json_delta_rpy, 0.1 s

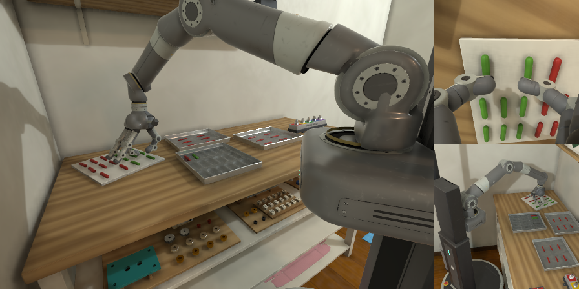R 759 -134 43, 3 9 -100, 28 96 9, 29, tips 0 -27 158, 30 119 162, 0 25 161, -30 119 162. Base. Camera 177 454 332, 37 -87 -32, -92 -38 -3

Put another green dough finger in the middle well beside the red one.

{"arm": {"position": {"x": -2.1, "y": -5.6, "z": 0.4}, "rotation": {"roll": 0.3, "pitch": -0.1, "yaw": 0.3}}}
